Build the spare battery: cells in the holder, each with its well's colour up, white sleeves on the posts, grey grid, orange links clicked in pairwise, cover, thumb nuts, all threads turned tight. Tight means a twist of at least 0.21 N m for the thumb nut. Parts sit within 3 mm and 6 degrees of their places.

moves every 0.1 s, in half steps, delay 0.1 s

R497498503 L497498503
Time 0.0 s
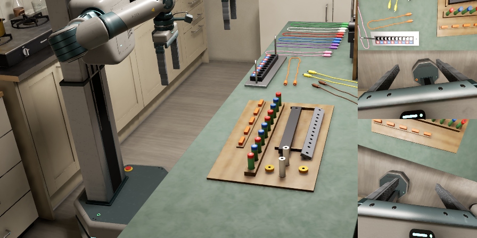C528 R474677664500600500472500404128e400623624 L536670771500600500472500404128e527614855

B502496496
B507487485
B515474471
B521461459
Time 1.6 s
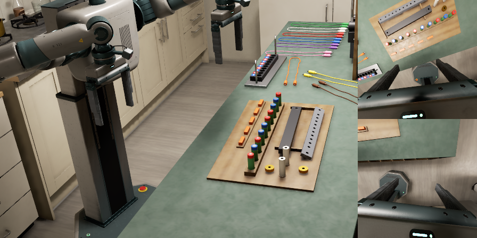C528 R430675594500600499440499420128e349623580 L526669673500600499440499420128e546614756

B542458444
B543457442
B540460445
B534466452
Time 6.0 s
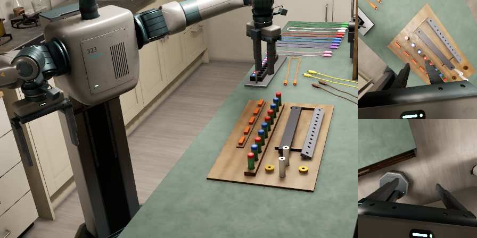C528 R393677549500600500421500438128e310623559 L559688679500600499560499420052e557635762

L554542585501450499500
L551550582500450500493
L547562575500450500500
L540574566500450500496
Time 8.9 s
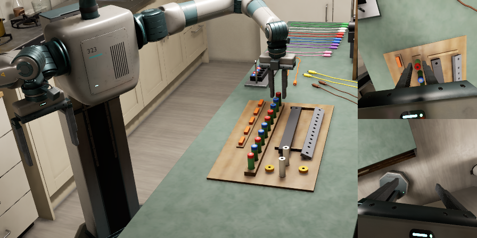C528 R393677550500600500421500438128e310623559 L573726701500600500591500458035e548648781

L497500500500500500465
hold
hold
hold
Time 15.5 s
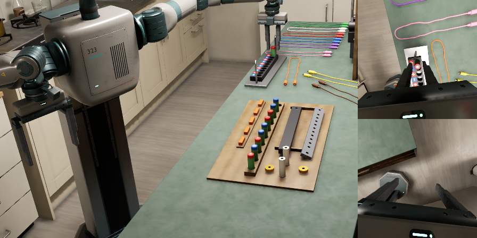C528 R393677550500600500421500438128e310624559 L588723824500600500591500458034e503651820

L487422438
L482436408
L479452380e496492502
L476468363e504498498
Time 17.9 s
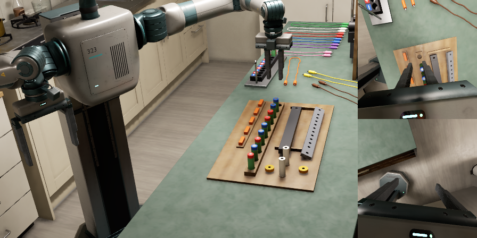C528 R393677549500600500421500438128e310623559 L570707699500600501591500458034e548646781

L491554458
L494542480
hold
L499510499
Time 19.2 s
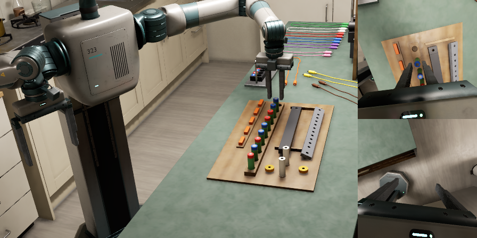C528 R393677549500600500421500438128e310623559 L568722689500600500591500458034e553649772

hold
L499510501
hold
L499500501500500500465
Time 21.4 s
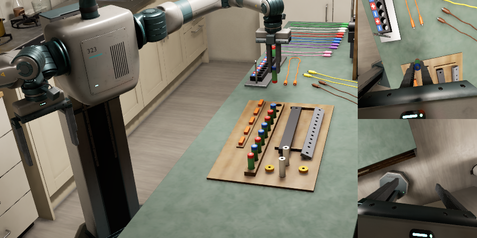C528 R393677550500600500421500438128e310623559 L574709727500600500591500458019e533646799

L517488652e415504568
L517488652e419504561
L517488652e422502553
L517490652e429502545
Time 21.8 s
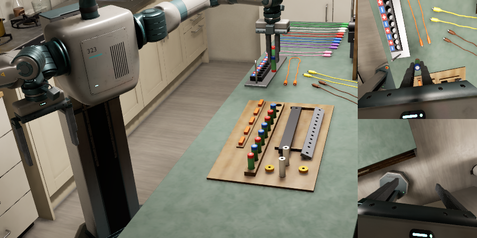C528 R393677550500600500421500438128e310623559 L577708751500600500591500458019e519646811

L517488652e434500540
L517488652e443500534
L516488654e448498528
L515488652e455498524
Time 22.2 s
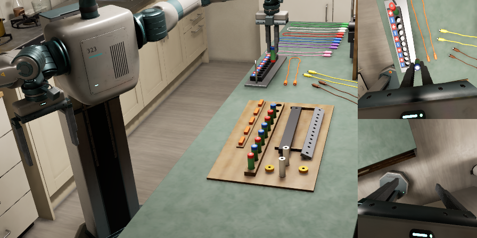C528 R393677550500600500421500438128e310623559 L580706774500600499591500458019e508647818

L515490652e464496515
L517494652e471496513
L517502650e480498509
L516518637
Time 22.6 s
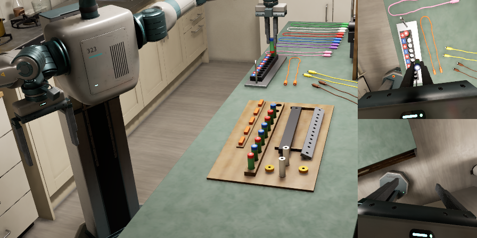C528 R393677550500600500421500438128e310623559 L583705798500600499591500458019e502646821

L511536619
L508550585
L504556554
L502552527
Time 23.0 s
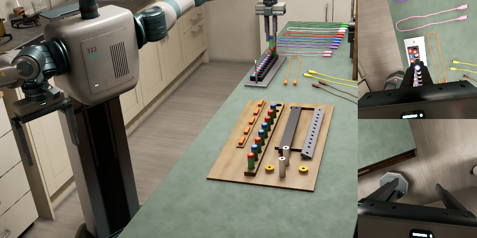C528 R393677550500600500421500438128e310623559 L585711816500600499591500458019e500647822

L500542511e504518498
L499526504
L499514501
hold
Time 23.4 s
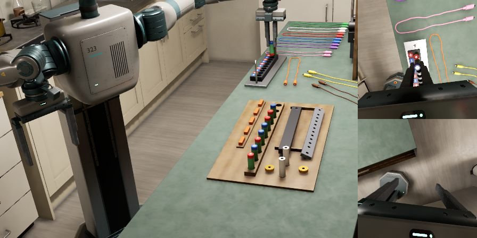C528 R393677550500600500421500438128e310623559 L585718818500600500591500458019e501649822

L497500500
hold
L497498500
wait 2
L497502500
L497508500
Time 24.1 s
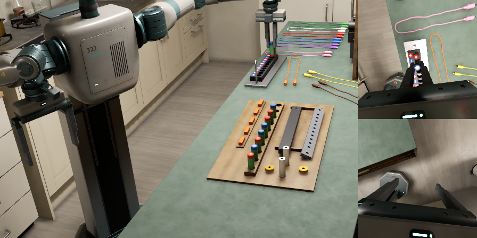C528 R393677550500600500421500438128e310623559 L585719818500600500591500458019e500650821

L497514500
L497518500
L497522500
L497524500
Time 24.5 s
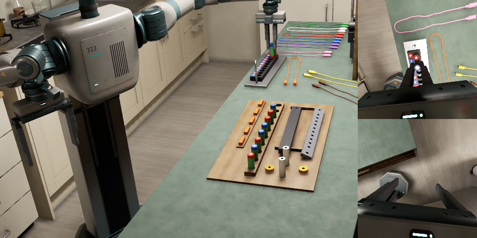C528 R393677550500600500421500438128e310623559 L585721818500600500591500458019e500650821

L497524500
L497522500
L497514500
hold
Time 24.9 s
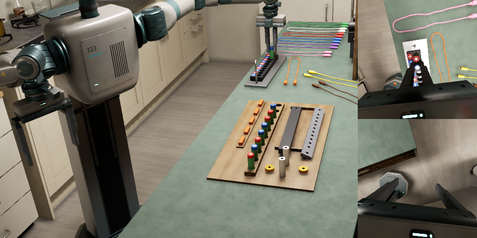C528 R393677550500600500421500438128e310623559 L585725818500600500591500458019e501651821

hold
hold
L499498501500500500515
hold
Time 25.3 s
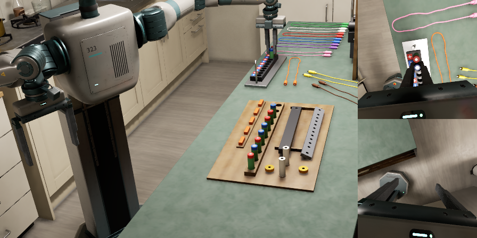C528 R393677550500600500421500438128e310623559 L585726818500600500591500458019e501652821

hold
L497498500
L497496500
L497482500
L497466500e499494501
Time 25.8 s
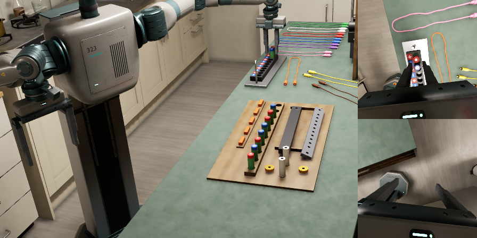C528 R393677550500600500421500438128e310623559 L585726818500600500591500458034e501651821

L497444494e499490501
L494428486e499488501
L489422459e497480503
L484428430e499480501
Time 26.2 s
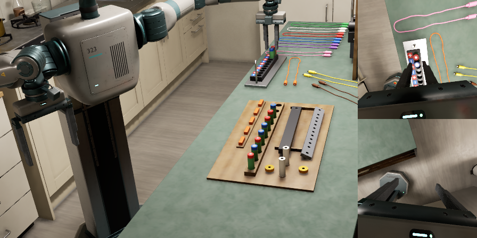C528 R393677550500600500421500438128e310623559 L585719817500600500591500458034e500650822

L479444397e499482501
L476458377e504488498
L473474363e514494494
L473484358e520498491
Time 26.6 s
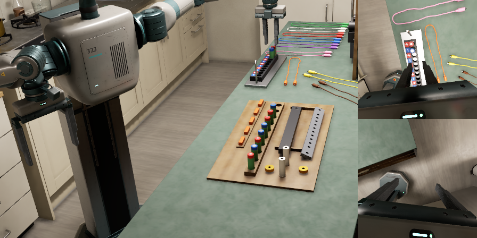C528 R393677550500600500421500438128e310623559 L583710804500600501591500458034e500647822

L473490355e529502487
L471494354e536502482
L471494354e546502478
L471494354e553500473
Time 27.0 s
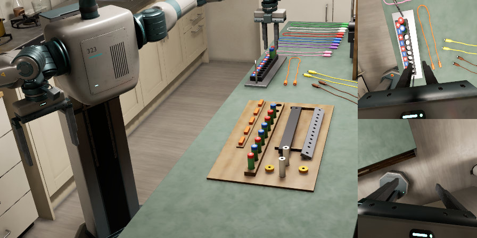C528 R393677550500600500421500438128e310623559 L579708781500600501591500458034e504647820

L471494354e560500466
L471494354e568500460
L473494355
L473494355497500500500
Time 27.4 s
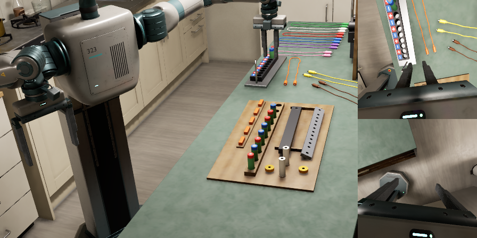C528 R393677550500600500421500438128e310623559 L575707758500600501591500458034e513647815

L473494355
L471494354
L471494354
L471494354
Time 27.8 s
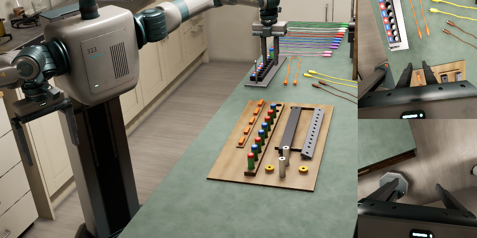C528 R393677550500600500421500438128e310623559 L571706735500600501591500458034e526646806

L473494355
L473494355
L473494355
L471494354
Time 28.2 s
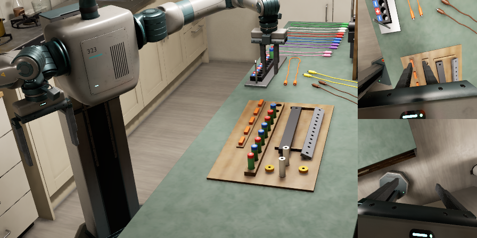C528 R393677549500600500421500438128e310623559 L567706712500600500591500458034e540646792

L471496354e578500372
Re500496500 L473500355e572496367
L473508358
L474520365
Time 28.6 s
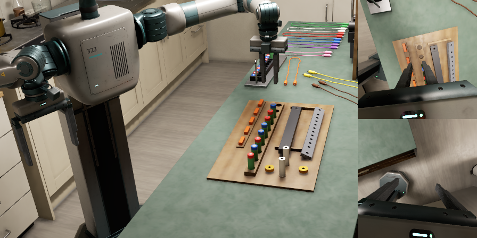C528 R393677549500600500421500438128e310623559 L563705689500600500591500458034e553646773

L478536384
L482550411
L489554445
L494548472
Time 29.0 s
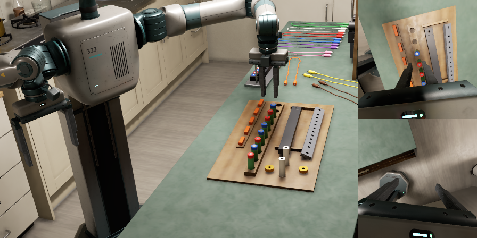C528 R393677549500600500421500438128e310623559 L560710669500600501591500458034e561647754

L496532490
hold
hold
hold
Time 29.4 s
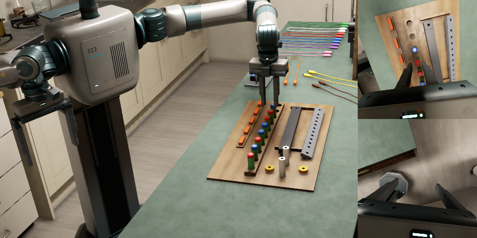C528 R393677550500600500421500438128e310623559 L559717666500600500591500458034e561649751

L499500501
hold
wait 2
L499510501
L501524501
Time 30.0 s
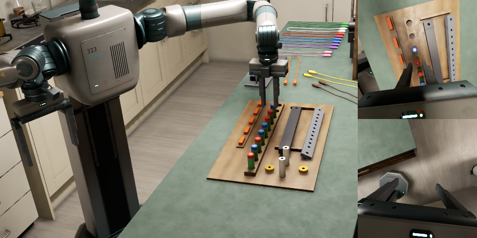C528 R393677549500600500421500438128e310623559 L559717665500600500591500458034e561649751

L501540501
L500550503
L499548501
L499538501
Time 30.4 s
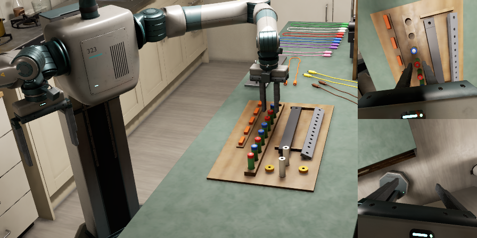C528 R393677549500600500421500438128e310623559 L560723666500600500591500458034e561651751

L499524501
L499510501
hold
L499500501500500500465
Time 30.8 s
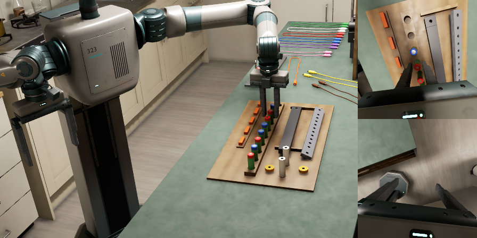C528 R393677549500600500421500438128e310623559 L560727666500600500591500458034e561653751

hold
hold
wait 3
L499484501
L499466501e501484501
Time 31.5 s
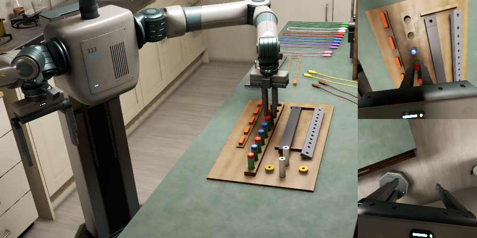C528 R393677549500600500421500438128e310623559 L560727666500600500591500458019e561653750

L497438500e501476501
L499418501e503468497
L499404510
L503402523
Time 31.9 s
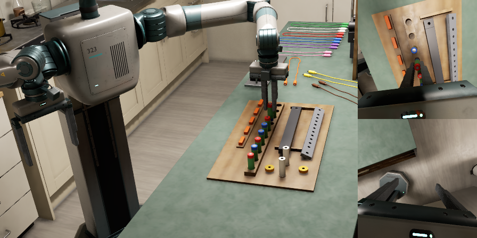C528 R393677549500600500421500438128e310623559 L560718665500600500591500458019e561650751

L507412551
L510428582
L515450611
L518466631
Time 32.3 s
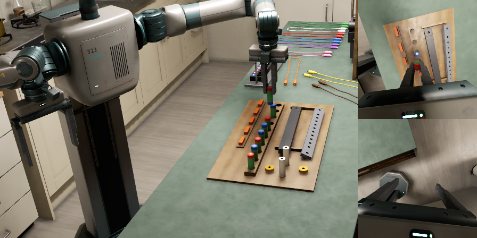C528 R393677549500600500421500438128e310623559 L561705674500600500591500458019e560645757

L520482644
L520492647
L522496648
L522498648
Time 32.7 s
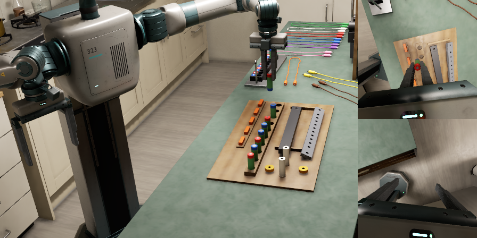C528 R393677550500600500421500438128e310623559 L564702693500600499591500458019e551646776

L520498649
L520500649
L520498649e412506595
L520498649e411506587
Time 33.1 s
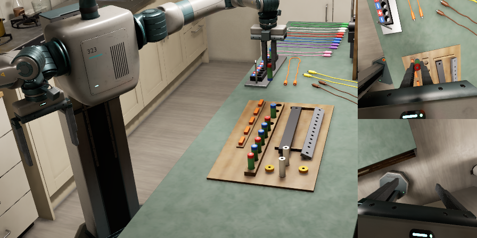C528 R393677550500600500421500438128e310623559 L568702719500600499591500458019e537646795

L522498648e414508578
L522500648e412506568
L520500649e416506561
L520500649e422506553
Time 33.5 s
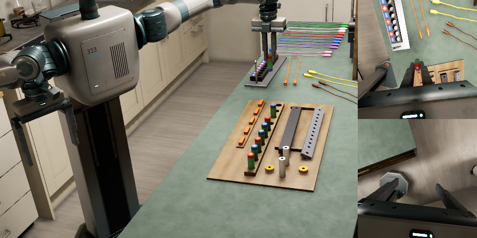C528 R393677550500600500421500438128e310623559 L572703742500600499591500458019e523647808

L520498649e425508547
L522498648e430508541
L522498648
L519500648
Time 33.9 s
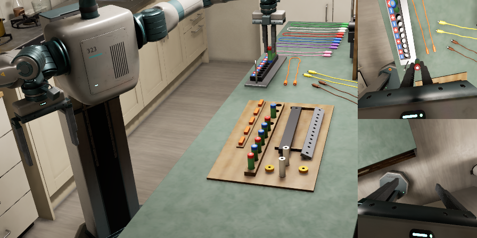C528 R393677550500600500421500438128e310623559 L575703762500600499591500458019e511648817

L519500648
L519502648e459498519
L522506648e471504513
L520516644e476506510
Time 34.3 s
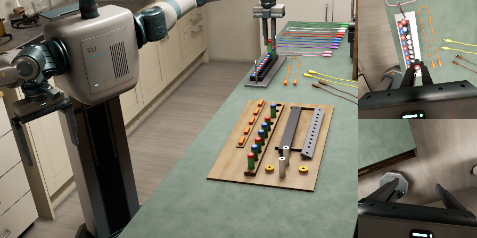C528 R393677550500600500421500438128e310623559 L579703788500600499591500458019e502648821

L517532630e482506507
L514546610e490508504
L509556578e492514503
L505558547e496514502
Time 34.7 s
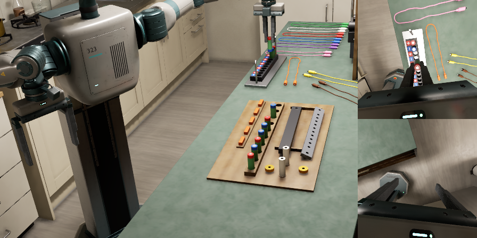C528 R393677550500600500421500438128e310623559 L582709808500600499591500458019e499649822

L502550521e500514500
L500540508e497514500
L497526503
hold
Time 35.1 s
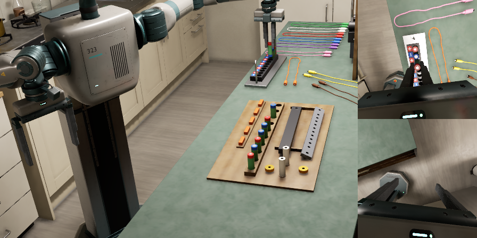C528 R393677550500600500421500438128e310623559 L583717812500600500591500458019e498651822

L497506500
hold
hold
hold
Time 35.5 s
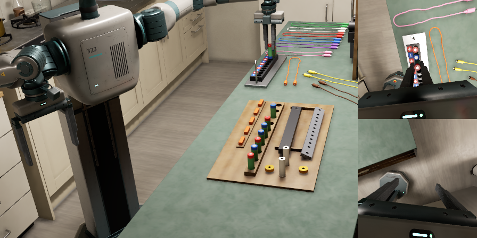C528 R393677550500600500421500438128e310623559 L583718813500600500591500458019e498652822

hold
L497502500
L497506500
L497512500
L499516501
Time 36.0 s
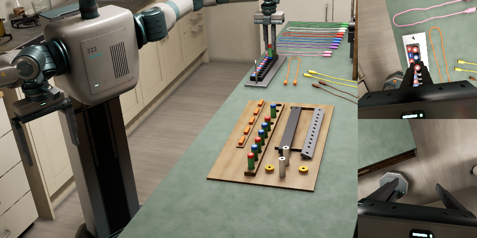C528 R393677550500600500421500438128e310623559 L583719812500600500591500458019e498652822

L499522501
L499526501
L497526500
L497522500
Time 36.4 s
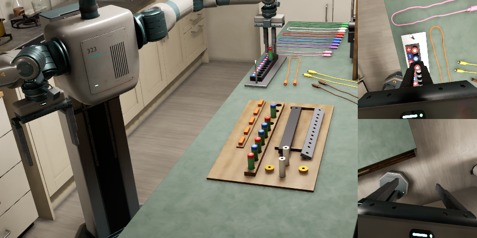C528 R393677550500600500421500438128e310623559 L583723812500600500591500458019e498653822

L497514500
hold
hold
hold
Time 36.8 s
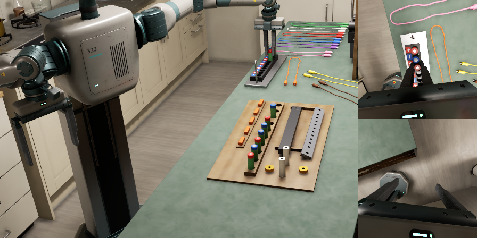C528 R393677550500600500421500438128e310623559 L583726812500600500591500458019e498654822

hold
L497498500500500500515
hold
hold
hold
